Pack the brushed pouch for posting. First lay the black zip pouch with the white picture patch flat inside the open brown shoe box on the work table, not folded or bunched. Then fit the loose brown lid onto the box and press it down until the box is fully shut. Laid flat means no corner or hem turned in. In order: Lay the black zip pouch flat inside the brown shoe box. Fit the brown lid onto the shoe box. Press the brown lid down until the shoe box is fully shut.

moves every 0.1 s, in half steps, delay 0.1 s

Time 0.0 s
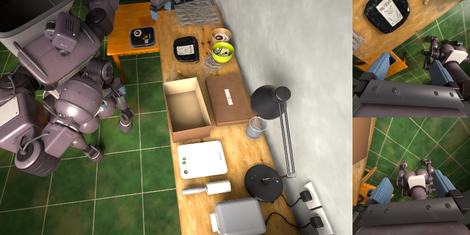C559 R427694389500600501439500421094e389661311 L473687522499600500439500421094e410653580

hold
R502510500e510536500 L502508498e504512499
R502528498502500502500e531594499 L502524498502500502500e509532496
R503546496e546638502 L505540497e506550489
R503550496e552640507 L505546497e494554487
R500532500498500498500e548614513 L498534502e484544489
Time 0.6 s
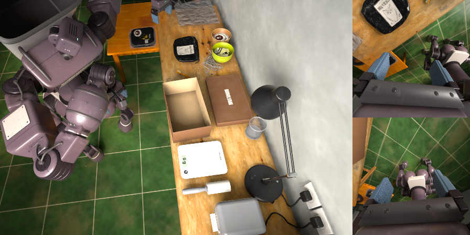C559 R428702388498600502439500421094e397684311 L474694521498600502439500421094e411661578

R497510506e538576517 L493518505498500498500e481526492
R497500504498500498500e522538514 L495504503498500498500e486508498
Re507514507
hold
R500502500
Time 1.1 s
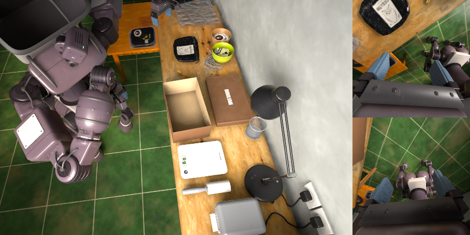C559 R427703389500600501439501421094e402695314 L473696522499600500439500421094e408664577

hold
L502502500
L509506506500504500500
L521510510500512500500
L540518517500522500500
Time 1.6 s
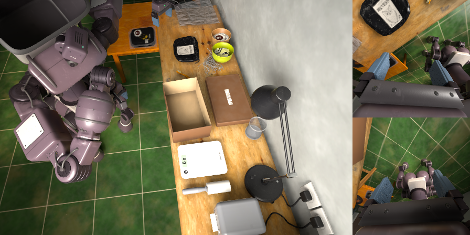C559 R427703389500600501439501421094e402695314 L475697523499600500436500423094e409665577

L555526524500530500500
L564532528500536500500
L566534528500538498500
L566534528500538498500
L566536528500538498500
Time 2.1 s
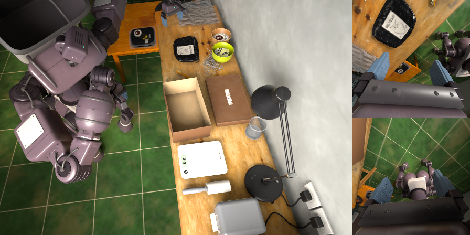C559 R427703389500600501439501421094e402695314 L490705529499600500416500445094e418670577

L576544532500538500500
L581552535500538500497
L581560535500538498500
L574564532500538498496
L564574526500538498500
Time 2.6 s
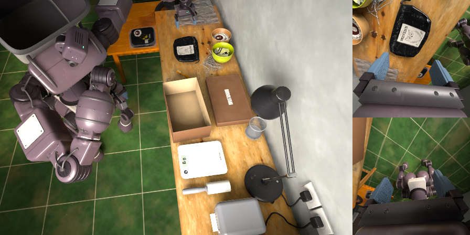C559 R427703389500600501439501421094e402695314 L509718538499600500403499476091e431674575

L553586522500536498500e536514490
L538592515500524498500
L525590511
L515590505
L511592504
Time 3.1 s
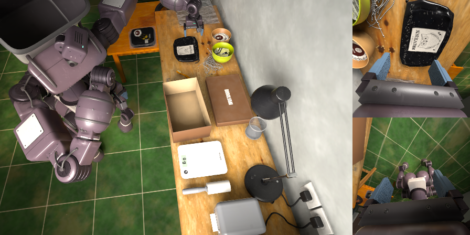C559 R427703389500600501439501421094e402695314 L518741542500600500400500493090e439679573

L506590503
L502582500
L500562498e511510496
L500540500
L500518502
